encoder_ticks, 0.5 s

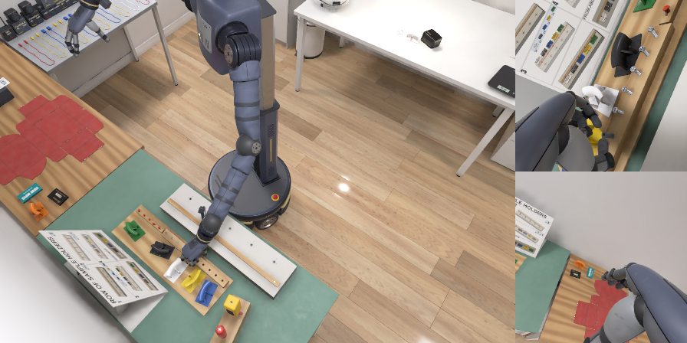R joints 100 35 -69 110 -106 96 -119, 511 -90 623, 0 0 -100, 98 17 0, 96, tips 15 -12 123, 21 106 124, 4 106 125, -13 107 122, -28 104 102. L joints 12 30 12 45 50 -31 -57, 492 568 40, 3 24 -97, -100 9 -1, 8, tips 18 -31 106, 18 -64 108, 7 -44 74, -10 -40 66, -21 -39 60. Torso joints 940. Base. Camera 471 1151 1444, -23 -50 -84, -88 47 -3
3189,2451,1263,3304,841,3141,699,96,15,-12,123,21,106,124,4,106,125,-13,107,122,-28,104,102,2188,2387,2184,2559,2622,1690,1405,8,18,-31,106,18,-64,108,7,-44,74,-10,-40,66,-21,-39,60,940,0,0,2048

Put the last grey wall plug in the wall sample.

3189,2451,1263,3304,841,3141,699,96,15,-12,123,21,106,124,4,106,125,-13,107,122,-28,104,102,2216,2381,2176,2498,2643,1717,1365,9,18,-31,106,18,-64,108,7,-44,73,-10,-40,66,-21,-39,60,941,0,0,2048
